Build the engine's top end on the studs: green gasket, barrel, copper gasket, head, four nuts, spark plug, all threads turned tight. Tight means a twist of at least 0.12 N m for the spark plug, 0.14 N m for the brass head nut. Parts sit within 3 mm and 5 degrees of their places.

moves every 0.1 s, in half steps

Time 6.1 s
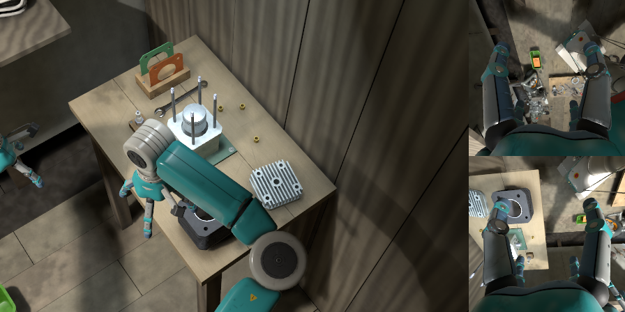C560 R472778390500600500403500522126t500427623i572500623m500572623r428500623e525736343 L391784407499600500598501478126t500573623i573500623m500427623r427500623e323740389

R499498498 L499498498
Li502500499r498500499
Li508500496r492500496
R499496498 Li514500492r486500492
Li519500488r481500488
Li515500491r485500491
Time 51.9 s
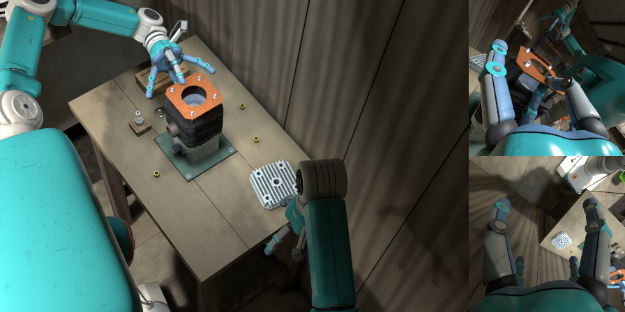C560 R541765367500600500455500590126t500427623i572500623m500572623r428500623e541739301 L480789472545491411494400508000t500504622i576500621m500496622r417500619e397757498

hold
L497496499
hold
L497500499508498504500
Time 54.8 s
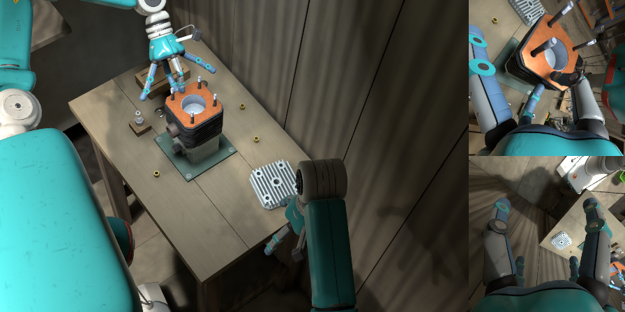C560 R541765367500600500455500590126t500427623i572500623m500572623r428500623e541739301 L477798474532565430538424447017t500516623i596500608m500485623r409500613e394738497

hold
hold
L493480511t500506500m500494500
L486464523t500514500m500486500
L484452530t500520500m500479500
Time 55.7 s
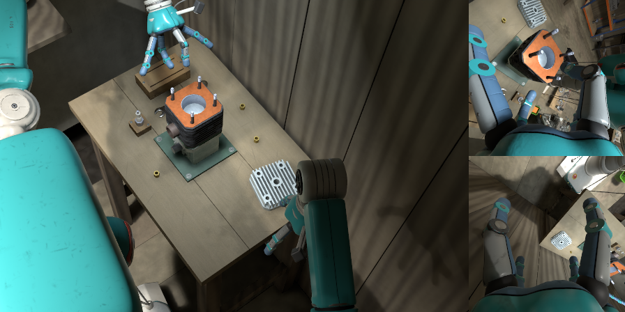C560 R541765367500600500455500590126t500427623i572500623m500572623r428500623e541739301 L479779479530569434558432455059t500536623i596500608m500464623r409500613e392733496

L570450442497450556500e560470498
L581470432499444557500
L586486428501440554500
L586494426499438551500
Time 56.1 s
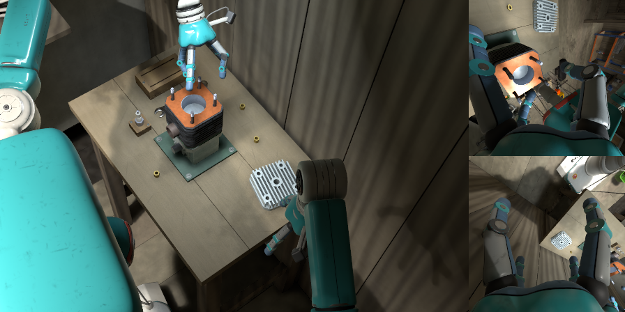C560 R541765367500600500455500590126t500427623i572500623m500572623r428500623e541739301 L496775465524580446592463487060t500536623i596500608m500463623r409500613e409727495

L586496428501436548500
L586498428500434546500
L586502428502432546500e609464448
L583516430504426545500e610464436
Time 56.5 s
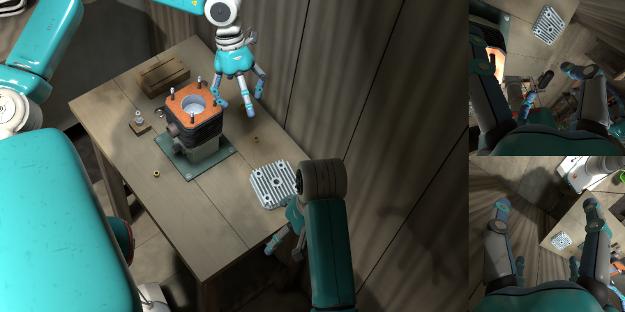C560 R541765367500600500455500590126t500427623i572500623m500572623r428500623e541739301 L516776450519589458594496534060t500536623i596500608m500463623r409500613e432720487

L577532433508418544500e606468424
L567556441510414543500
L556576451510412539500
L541592464512414532500
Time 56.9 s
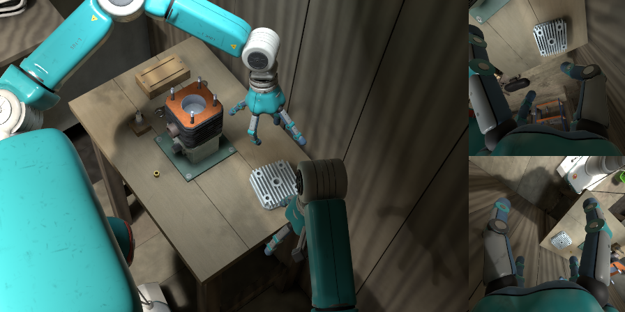C560 R541765367500600500455500590126t500427623i572500623m500572623r428500623e541739301 L529790439511596475552515584060t500536623i596500608m500463623r409500613e454717470

L529600474513420527500
L523604480514424523500
L519604481514424519500
L518602484514426517500
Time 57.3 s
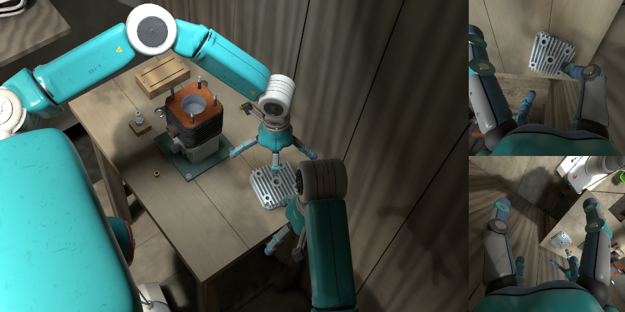C560 R541765367500600500455500590126t500427623i572500623m500572623r428500623e541739301 L534813435505599491496509599060t500536623i596500608m500463623r409500613e468725456

L516594484514432512500
L512574486513446508500
L507550489510462505500
L503524495505480503500
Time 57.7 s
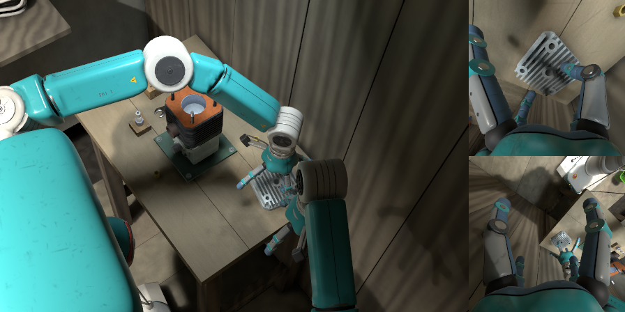C560 R541765367500600500455500590126t500427623i572500623m500572623r428500623e541739301 L537828433500600500461500592060t500536623i596500608m500463623r409500613e475736444

hold
hold
hold
Lt500502501i499500502m500498501r497500498
Lt500511503i494500506m500490503r502500502
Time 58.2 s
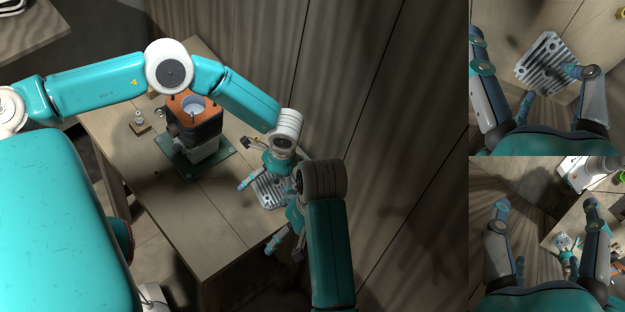C560 R541765367500600500455500590126t500427623i572500623m500572623r428500623e541739301 L537828433500600500460500592062t500538624i596500608m500462624r408500613e476737443

Lt500522503i485500511m500477503r510500507
Lt500530500i479500513m500469500r517500510
Lt500523498i481500511m500473497r517500509
Lt500516497r511500505
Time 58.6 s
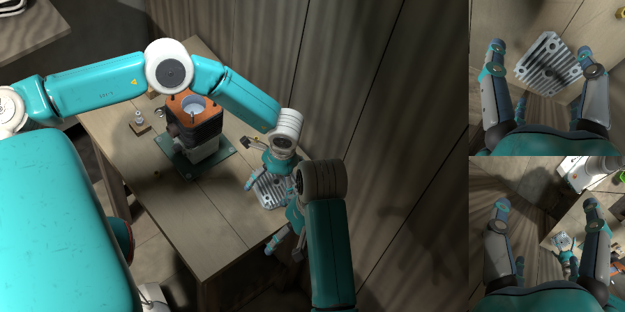C560 R541765367500600500455500590126t500427623i572500623m500572623r428500623e541739301 L537828433500600500460500592123t500568625i576500622m500431625r424500622e476737443

hold
Li498500501m500498499
hold
L500506500
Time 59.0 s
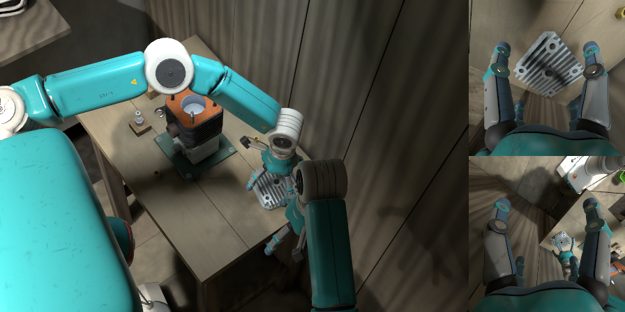C560 R541765367500600500455500590126t500427623i572500623m500572623r428500623e541739301 L537828433500600500460500592126t500573624i573500623m500428623r427500623e476737443

L501518502
L501530504499500503500t500494500i495500500m500505500r505500500
L501534504
L500536500t500489500i489500500m500511500r511500500
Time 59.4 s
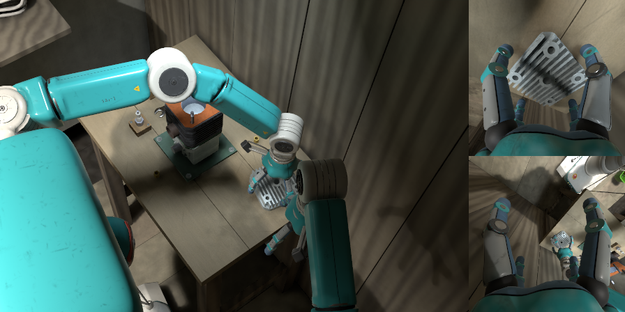C560 R541765367500600500455500590126t500427623i572500623m500572623r428500623e541739301 L538836433499600500460500592122t500568624i568500624m500433624r432500624e477743443

L500532500t500490499i490500499m500510499r511500499
L498522501t500491499i490500499m500510499r511500499
L497508499t500494499i492500499m500503499r504500499
Lt500502500i499500500m500501500r502500500
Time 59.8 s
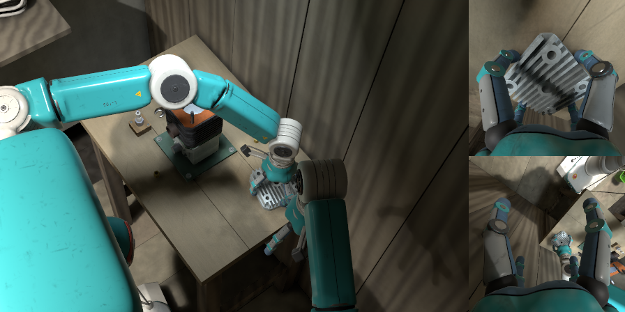C560 R541765367500600500455500590126t500427623i572500623m500572623r428500623e541739301 L538840433499600500460500592106t500559623i559500623m500440623r440500622e477748442

Lt500491503i479500501m500522501r523500501
Lt500475502i459500496m500543495r544500495
Lt500464497i445500486m500555486r556500486
hold
Li446500486
hold
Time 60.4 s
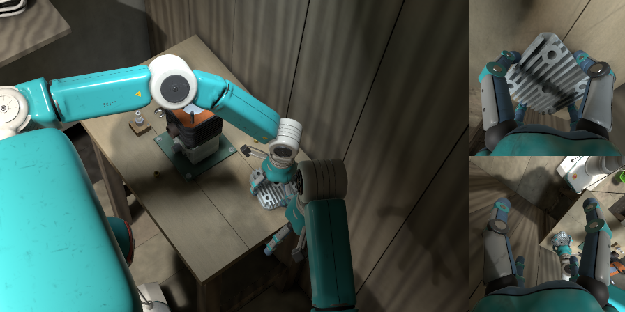C560 R541765367500600500455500590126t500427623i572500623m500572623r428500623e541739301 L538840433499600500460500592101t500558624i557500623m500443623r442500623e477747442

L497488499t500467497i448500487m500552487r553500487
L497468499500502500500t500469498i450500489m500550489r551500489
L494440502502510499500t500470498i452500490m500548490r549500490
L485412505501522497500t500471499i453500491m500547491r548500491
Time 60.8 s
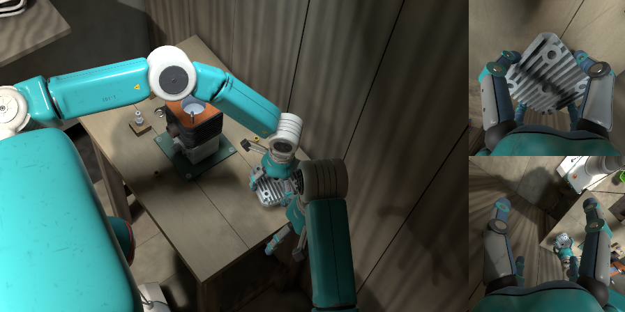C560 R541765367500600500455500590126t500427623i572500623m500572623r428500623e541739301 L537832434499600500466499594102t500558624i557500623m500443623r442500623e476742443

L475394508499532498500t500472499i454500492m500546491r547500491
L470386510500538500500t500473499i455500492
L468388510500540500500m500545492r546500492
L467388508500542500500
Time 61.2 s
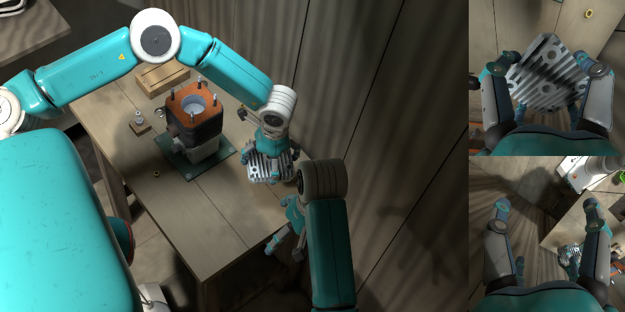C560 R541765367500600500455500590126t500427623i572500623m500572623r428500623e541739301 L531810436500600500493500600102t500558624i557500623m500443623r442500623e470723450

L468388510500542500500
L467386508500542500500
L464388512500542500500
L460392513500542500500
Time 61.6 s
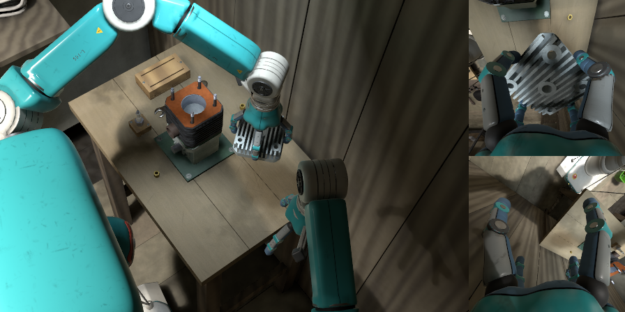C560 R541765367500600500455500590126t500427623i572500623m500572623r428500623e541739301 L523787439500600500525500597102t500558624i557500623m500443623r442500623e460709456

L449402516500544500500
L430416522500548500500
L412440528501548502500
L402466534501546502500
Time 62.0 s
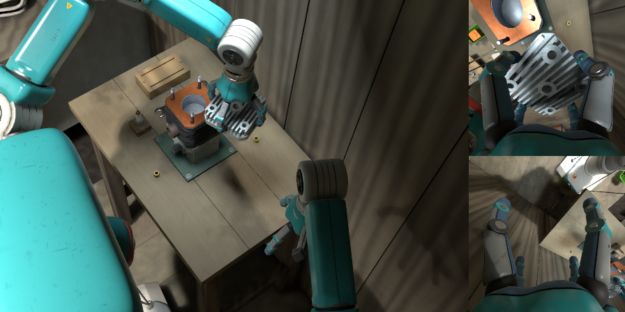C560 R541765367500600500455500590126t500427623i572500623m500572623r428500623e541739301 L508772444499600500557500582102t500558624i557500623m500443623r442500623e444699465

L398484535500544500500
L400490534500540500500
L414494527500532500500
L437494520500524500500
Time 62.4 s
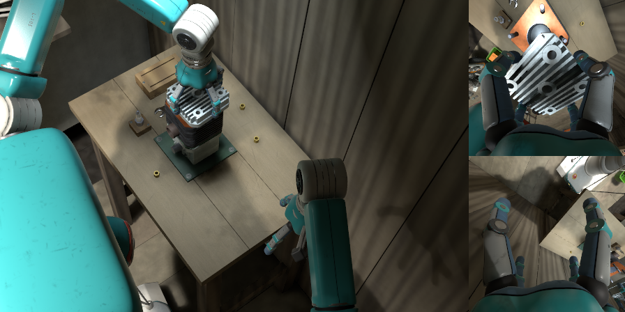C560 R541765367500600500455500590126t500427623i572500623m500572623r428500623e541739301 L488771451500600500578500563102t500558624i557500623m500443623r442500623e425699477

L462494512501516502500
L484494503
L497494499500500500500
hold
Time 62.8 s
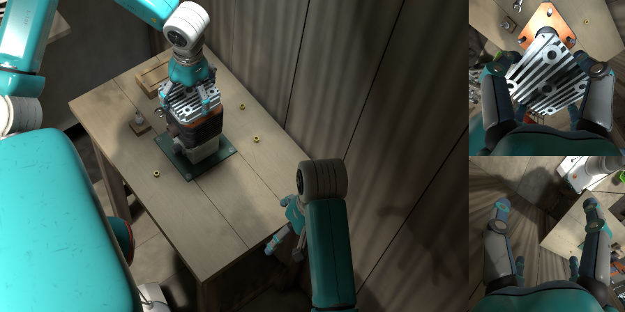C560 R541765367500600500455500590126t500427623i572500623m500572623r428500623e541739301 L485771452499600500581500559102t500558624i557500623m500443623r442500623e421699479

L497494499
L497498505
L502504518
L503510530
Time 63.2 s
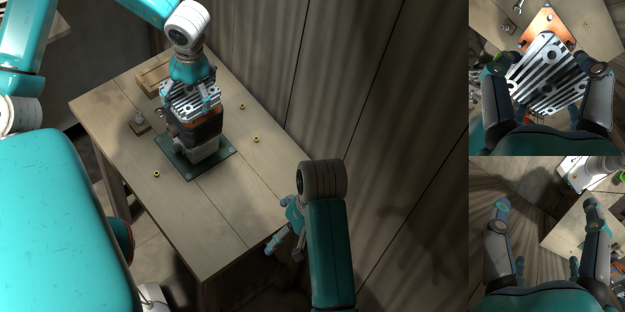C560 R541765367500600500455500590126t500427623i572500623m500572623r428500623e541739301 L486773455499600500580501559102t500558624i557500623m500443623r442500623e421700480

L505514536501500502500e502508506
L505516536e504508505
L503516530
L500516521500498500500
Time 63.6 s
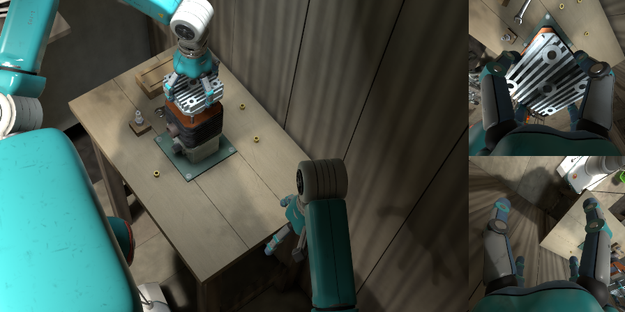C560 R541765367500600500455500590126t500427623i572500623m500572623r428500623e541739301 L487778462498600500580502559102t500558624i557500623m500443623r442500623e421703482

L499516511
L499510503
hold
hold
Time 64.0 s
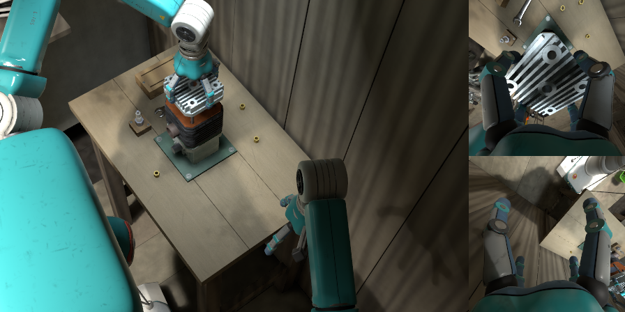C560 R541765367500600500455500590126t500427623i572500623m500572623r428500623e541739301 L487781463498600500580502560102t500558624i557500623m500443623r442500623e422704482

hold
L499496496
L499500496
L497504499
L497504499
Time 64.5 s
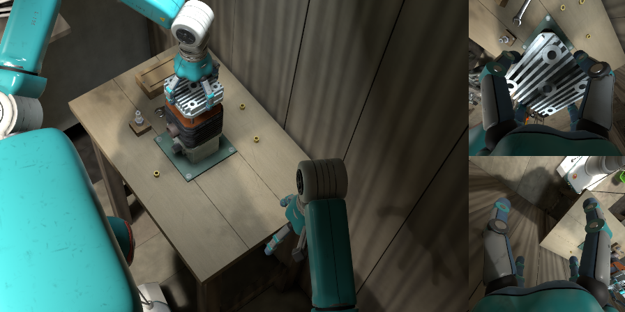C560 R541765367500600500455500590126t500427623i572500623m500572623r428500623e541739301 L487782463498600500580502560102t500558624i557500623m500443623r442500623e422705483

L497504499
L497504499
L497504499
L497504499
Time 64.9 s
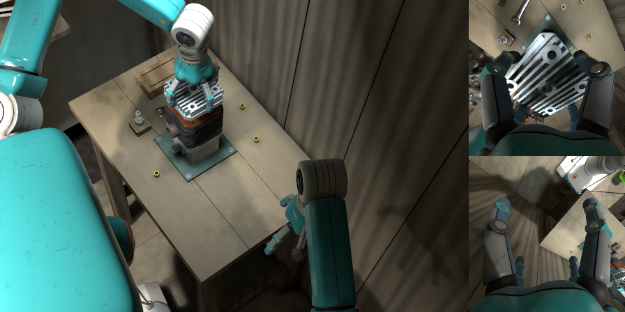C560 R541765367500600500455500590126t500427623i572500623m500572623r428500623e541739301 L487785463498600500580502560102t500558624i557500623m500443623r442500623e423705483

L497504499
L499504498
L499504498
L497502499
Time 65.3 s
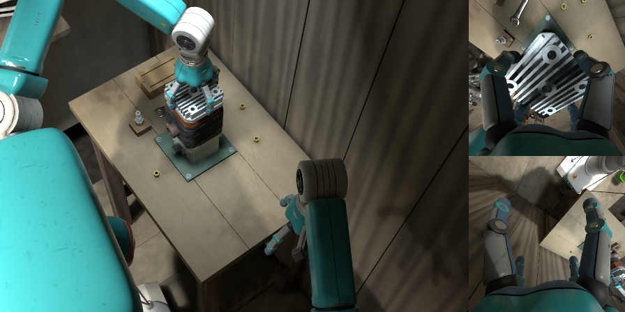C560 R541765367500600500455500590126t500427623i572500623m500572623r428500623e541739301 L487787463498600500580502560102t500558624i557500623m500443623r442500623e423706483

L497502497
L497504499
L497504499
L499504498
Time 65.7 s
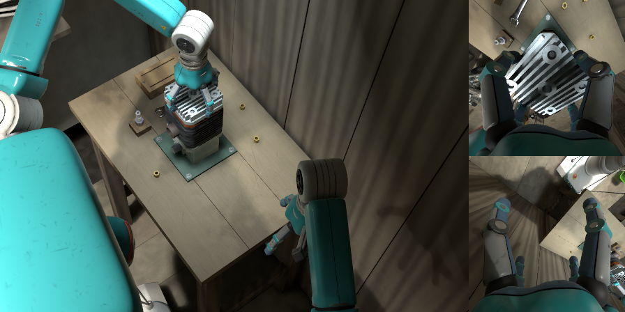C560 R541765367500600500455500590126t500427623i572500623m500572623r428500623e541739301 L487789463498600500580502560102t500558624i557500623m500443623r442500623e424707483

L499504498500502500500
L497504499
L497504499
L497504497
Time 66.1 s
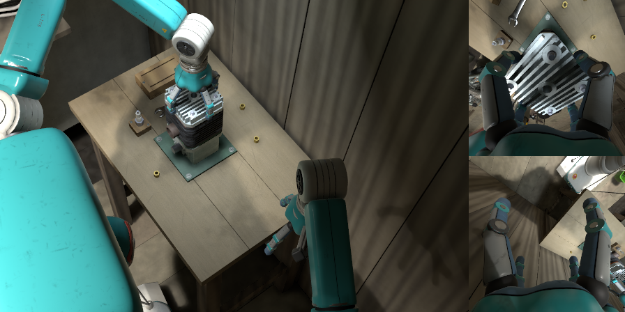C560 R541765367500600500455500590126t500427623i572500623m500572623r428500623e541739301 L487792463498600500581502559102t500558624i557500623m500443623r442500623e425708484

L499504496
L499504498
L497502499
L499494498500500500500
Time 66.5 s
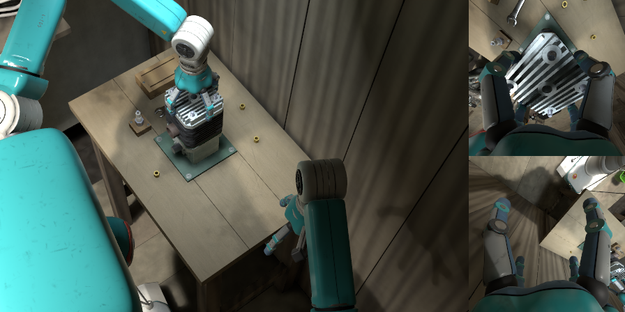C560 R541765367500600500455500590126t500427623i572500623m500572623r428500623e541739301 L487792463498600500580501559102t500558624i557500623m500443623r442500623e425708484

hold
L497494499
Li460500492
Lt500472497i457500487m500545487r550500487
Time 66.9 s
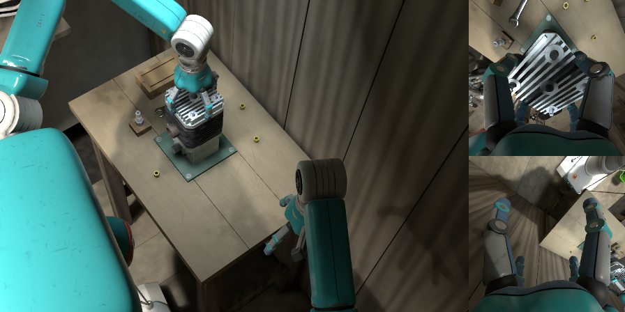C560 R541765367500600500455500590126t500427623i572500623m500572623r428500623e541739301 L486792463498600501581501559095t500557624i552500624m500448624r443500623e425708484

Lt500468495
L503500497t500469496i458500489m500543488r548500489
L499494498500500500500t500477498i466500494m500534493r538500494
Lt500478499i468500495m500533494r536500495
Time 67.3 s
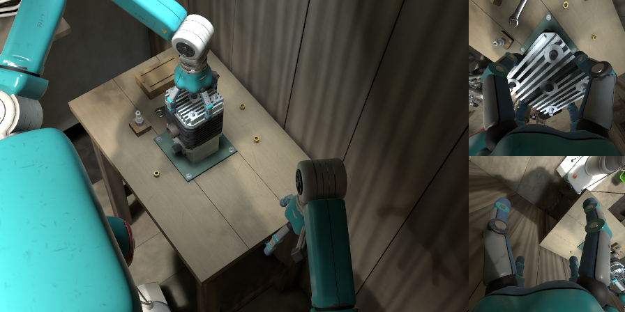C560 R541765367500600500455500590126t500427623i572500623m500572623r428500623e541739301 L486792463497600501581502559097t500557623i553500624m500447624r443500623e425708484

hold
L499494498r537500495
hold
Lt500477499i467500494m500534494r539500494
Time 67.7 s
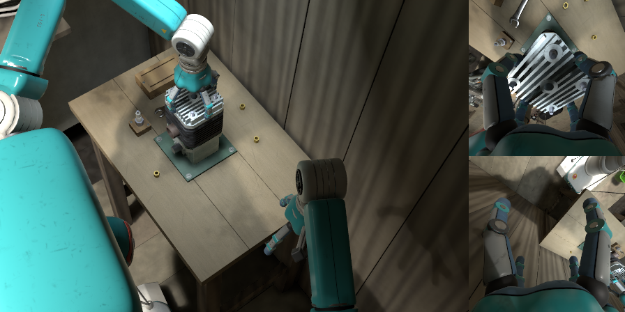C560 R541765367500600500455500590126t500427623i572500623m500572623r428500623e541739301 L486791463497600501581502559095t500557623i552500624m500448624r444500623e425708484

hold
hold
L499494498500500500500i469500495m500531495r536500496
Li467500494m500534493r538500494
hold
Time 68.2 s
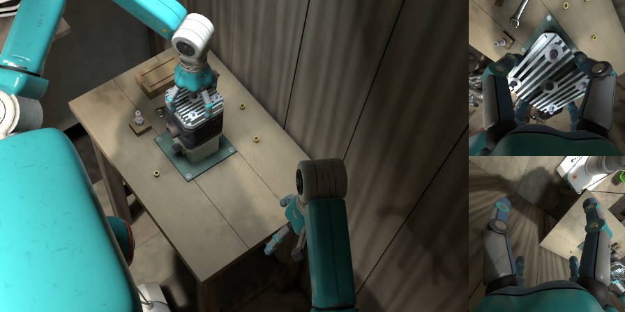C560 R541765367500600500455500590126t500427623i572500623m500572623r428500623e541739301 L486791463497600501581502559096t500557623i551500623m500448624r442500623e425708484

hold
hold
hold
L503500495t500479499i473500496m500530495r537500496
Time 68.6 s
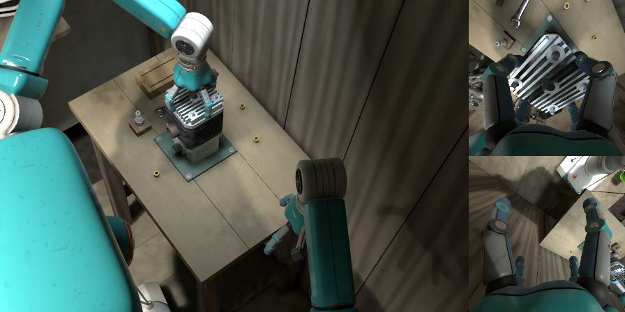C560 R541765367500600500455500590126t500427623i572500623m500572623r428500623e541739301 L486791464497600500580502559095t500557623i549500623m500448623r441500622e424708484

Lt500492501i491500501m500512501r520500502
Lt500506501i511500501m500492501r499500502
Lt500510500i517500500m500484500r491500501
Lt500511499i518500498m500483498r490500500
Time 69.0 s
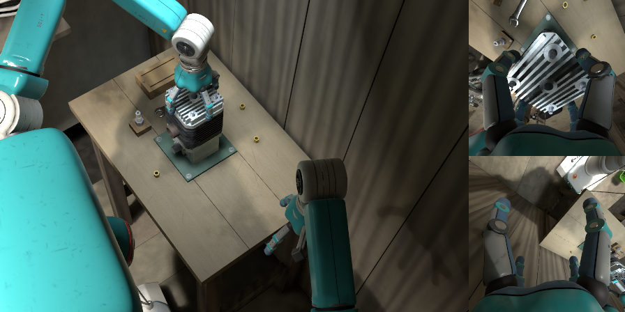C560 R541765367500600500455500590126t500427623i572500623m500572623r428500623e541739301 L487791463497600501581502559112t500564624i562500624m500438624r437500624e425708484

Lt500507499i512500498m500489498
Lt500502500i504500499m500496499r497500500
Lm500500501
Li499500500m500501500
Lm500501500
